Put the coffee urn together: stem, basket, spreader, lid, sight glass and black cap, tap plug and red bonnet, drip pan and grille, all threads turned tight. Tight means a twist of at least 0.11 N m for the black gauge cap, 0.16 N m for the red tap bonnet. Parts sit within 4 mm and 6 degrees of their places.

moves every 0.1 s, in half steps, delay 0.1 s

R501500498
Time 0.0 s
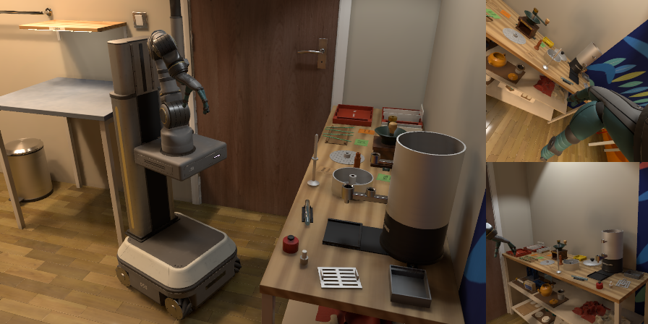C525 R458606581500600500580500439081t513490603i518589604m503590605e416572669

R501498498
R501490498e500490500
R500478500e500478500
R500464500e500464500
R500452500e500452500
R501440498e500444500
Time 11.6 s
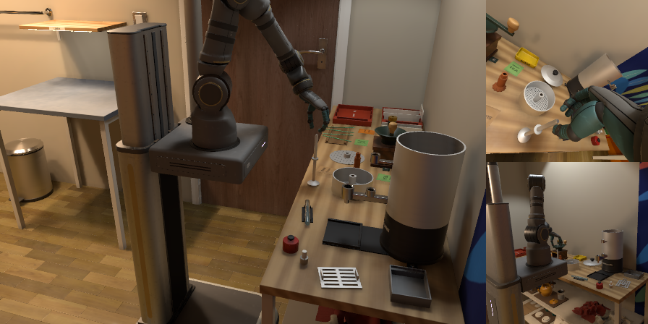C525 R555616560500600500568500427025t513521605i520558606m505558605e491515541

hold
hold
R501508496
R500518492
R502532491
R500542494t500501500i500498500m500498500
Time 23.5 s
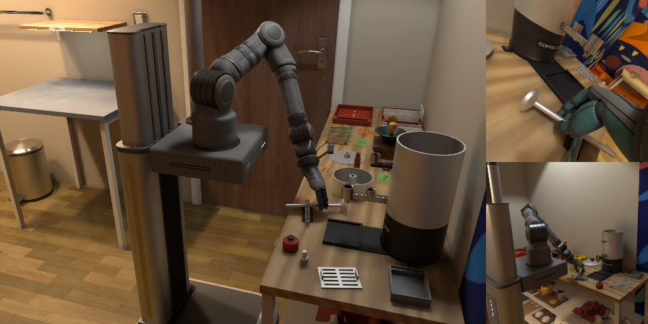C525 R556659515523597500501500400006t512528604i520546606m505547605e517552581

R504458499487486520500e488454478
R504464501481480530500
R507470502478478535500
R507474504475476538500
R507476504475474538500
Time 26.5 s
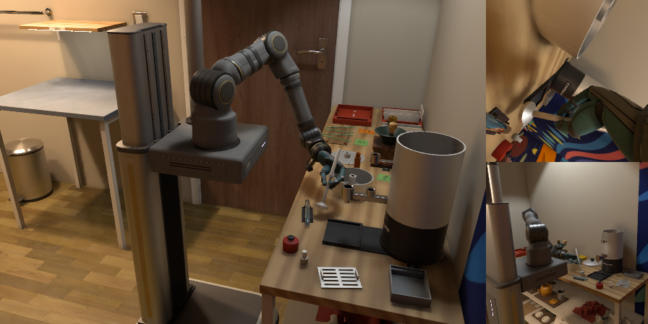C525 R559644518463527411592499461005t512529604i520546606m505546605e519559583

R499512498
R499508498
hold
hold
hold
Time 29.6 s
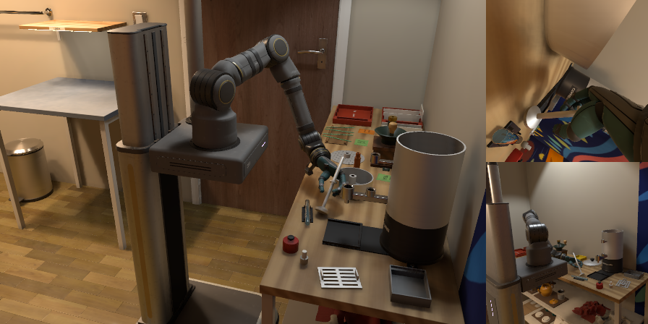C525 R560650519464537414592499461023t513522605i520557605m505557605e520560583

R503506503516502491500
R503504503512502492500
hold
hold
R499500498
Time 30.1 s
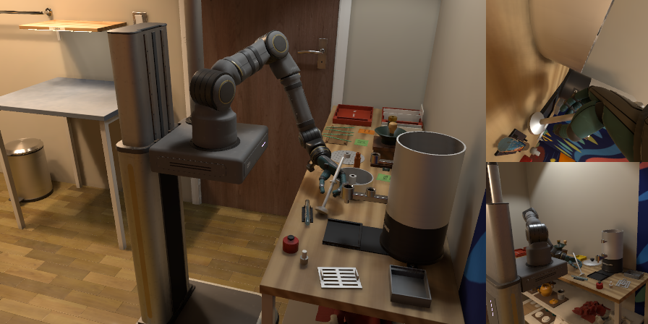C525 R560651520465545418591498460023t513522605i520557605m505557605e520558582

hold
Rt500506500i500496500m500495500
hold
Rt500506500i500496500m500495500
Rt500505500i500496500m500494500
Rt500505500i500496500m500495500
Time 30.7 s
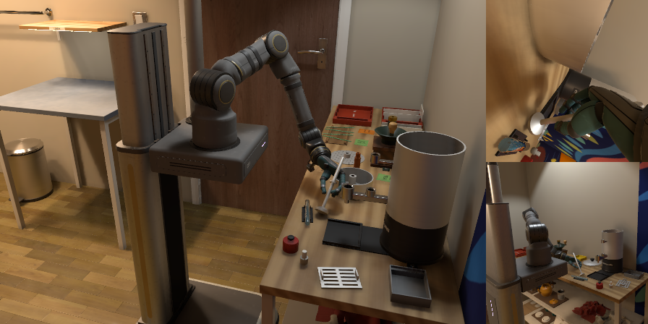C525 R560651520465545418591497460011t513528605i520553605m505551606e519558582

Rt500505500i500495500m500494500
Rt500505500i500495500m500494500
Rt500500499i500495500m500499499
Ri499495500
Rt500506498i499499499m500496498
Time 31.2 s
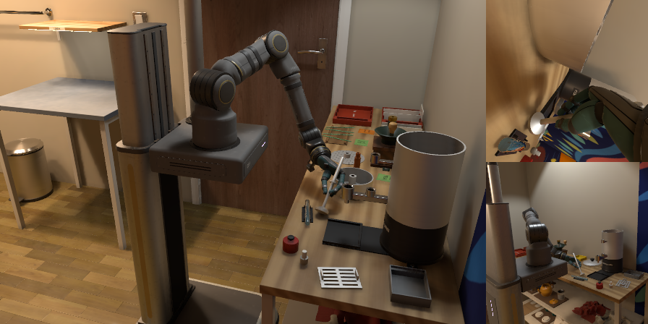C525 R560651520465545418591497460004t513530605i521547606m505547606e519558582

Rt500511497i499499499m500494498
Rt500510498m500495499
hold
Ri499497499m499495498
hold
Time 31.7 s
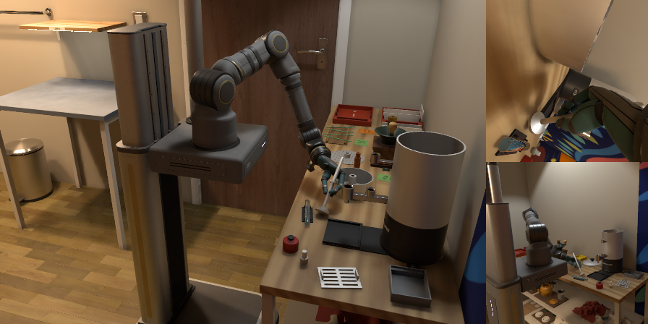C525 R560651520465545418591498460003t513532605i520548605m506547606e519558582

hold
R499486498504500499500
R499476498507502496500
R499472498515504488500
R499478496522506482500
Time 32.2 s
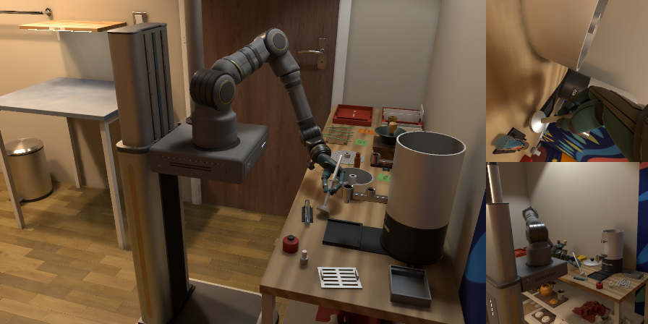C525 R560650520465547419591497459002t513532605i520548605m505546606e519557582

R499486496531506475500
R498490494536508472500m500495498
R498492494541508468500t501509497i499496498
R498494494543510468500i499495498m500494497e480458487
R497494495543510468500
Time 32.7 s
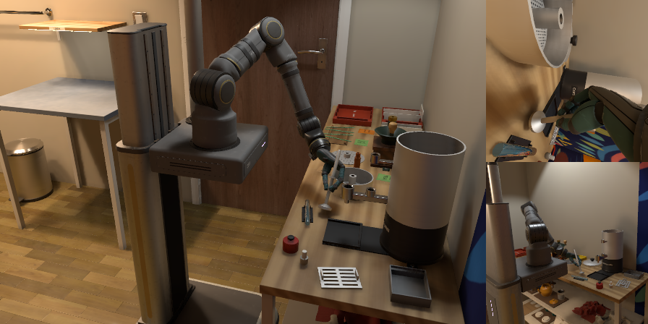C525 R560648520473571435588491453002t513532605i520548605m505546606e515547580

R496494493543510468500
R496494493541508466500
R496496493541508466500
R496496493536508472500e459526548
R496496493531508477500e482506517
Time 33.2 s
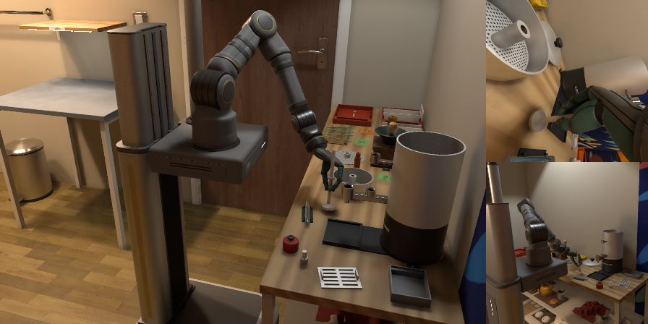C525 R561648520488590458583486446002t513532605i520548605m506545606e508546584

R504498491521506486500e506490490
R511500487e522484473
R515502488e524488473
R516500490e520490476
R511500493501500498500e515490477
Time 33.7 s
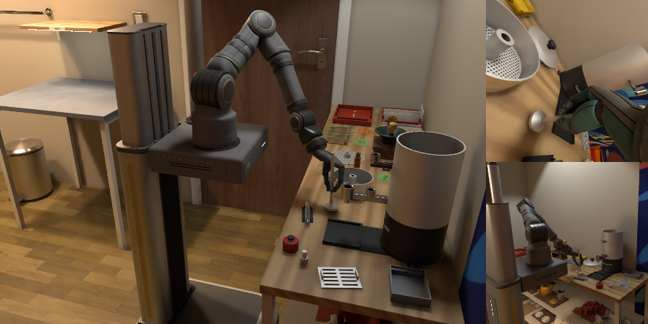C525 R562648519492594467580486442002t513532605i520548605m506545606e510544582

Re511488480
Re509488481
hold
Re507492486
hold
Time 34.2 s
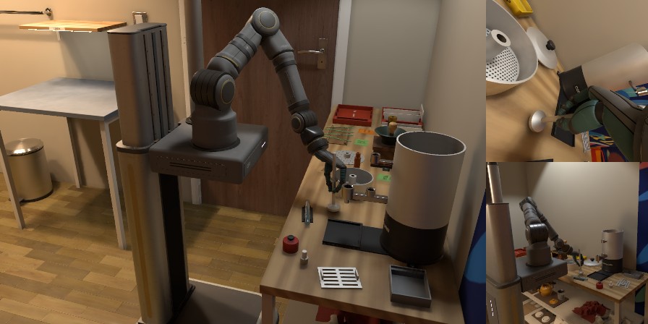C525 R563648518493594467580486442002t513532605i520548605m506545606e512542578

hold
hold
Rt499509497m499496498
hold
hold
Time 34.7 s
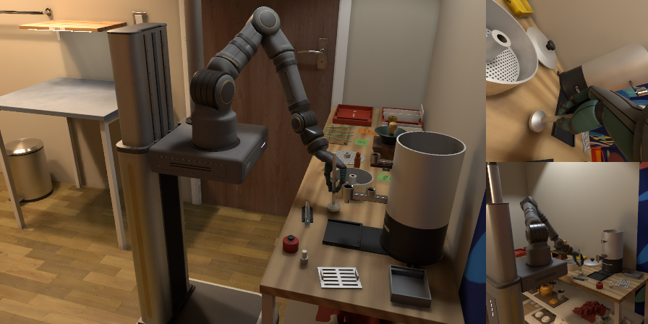C525 R563648518493594467580486442002t513532605i520548605m505546606e513541577

R501502498502500506500
R501506498503500510500
R503508497503500510500
R501510498503500510500t500507498i499496499m500497499
R501508498t500502500i500499500m500499500
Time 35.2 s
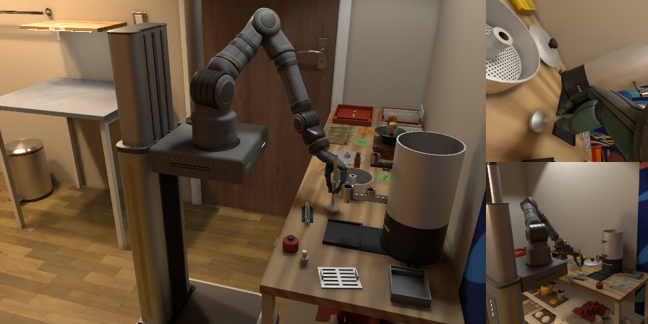C525 R563649518489594468581489442002t512532605i520548605m505546606e513542578

Rt500499500i500501500m500501500
Rt500499500i500501500
Rt500498499i500502499m500502499
Rt500498500i500503500m500503500
Rt500494500i500506500m500507500
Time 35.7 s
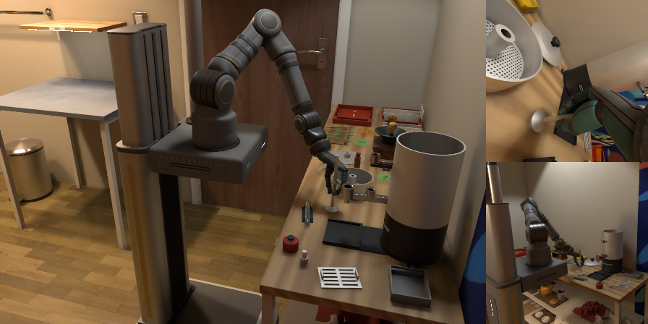C525 R563650518487594468581491442007t512530605i520550605m505548606e514543578

Rt500490500i500511501m500511500
Rt500488499i500511500m500512499
Rt500492500i500506500
hold
Rm501501500
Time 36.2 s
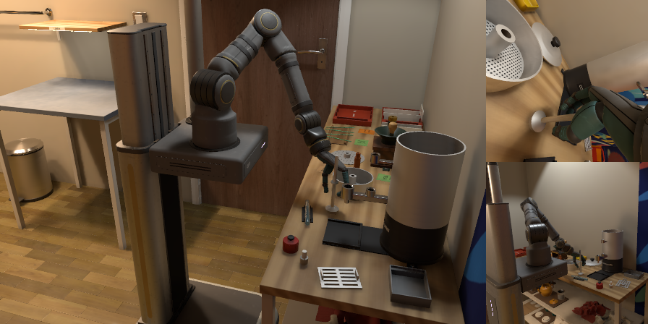C525 R563650518487594468581491442031t512518605i520561605m505561605e514543578

hold
hold
hold
hold
R511494511
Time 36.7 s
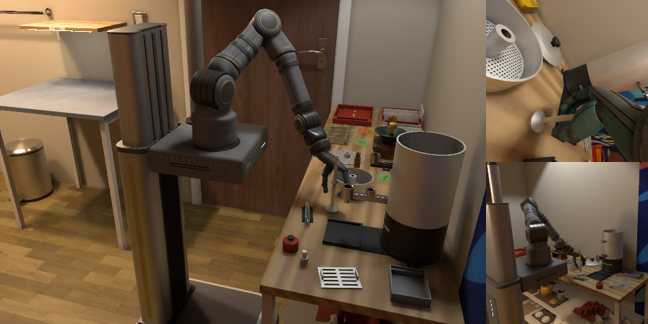C525 R563650518487594468581491442032t512517605i520561605m506562605e514543578

R521486525
R528464536
R531440537
R524416529
R518402520502504499500t500503500i500497500m500497500
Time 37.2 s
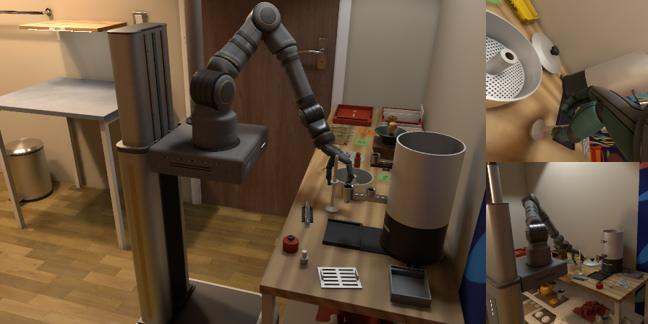C525 R567644523488594468581491442032t512517605i520561605m506562605e513538573

R517392508509512495500t501505499i499498500m500498500
R516392498516522490500t501510498i499496499m500496499
R513396486521530486500t500501500i500499500m500499500
R504406476524536483500
R490422470526538483500
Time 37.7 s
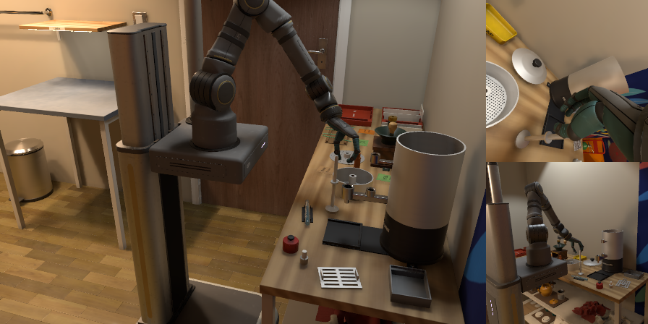C525 R570623524490597479572492431024t513522604i520558605m506559605e502521554

R476440465526540483500t500498500
R465464464524540483500
R463482469523538486500
R467496476518530489500
R474502482514522492500
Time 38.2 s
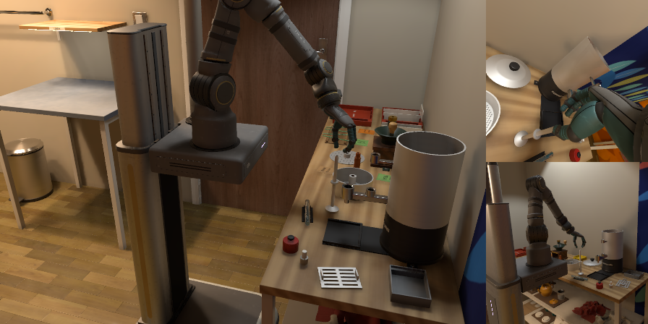C525 R566615519497600495554497416026t513520604i520559605m506559605e494516545

R485506490509514494500
R492506494
R497506497
hold
hold
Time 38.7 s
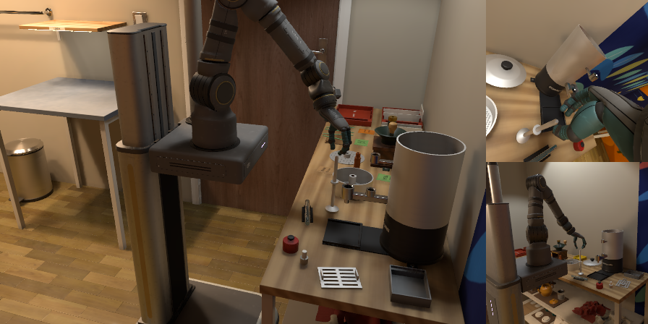C525 R563616518500600500547500412026t513520604i520559605m506559605e492515543

hold
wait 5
R501518498
R501534498501500502500t500502500i500498500m500498500
R501546496t500504499
R501544498t500502500
